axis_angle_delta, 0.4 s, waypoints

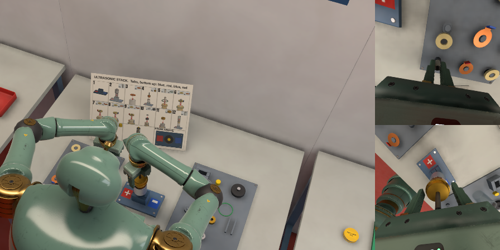R 405 -2 161, 0 -1 -100, 92 -40 0, 67. L 515 178 36, 0 0 -100, 0 100 0, 14. Base. Camera -391 -360 1641, 59 15 -79, 33 -94 7

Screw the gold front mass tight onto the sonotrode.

right position: 0.0 -0.1 -0.1; rotation: 0.00 0.01 1.00 19.6; gripper: 5.1
left position: 0.0 0.0 0.0; gripper: 1.0
base: 0.0 0.0 0.0
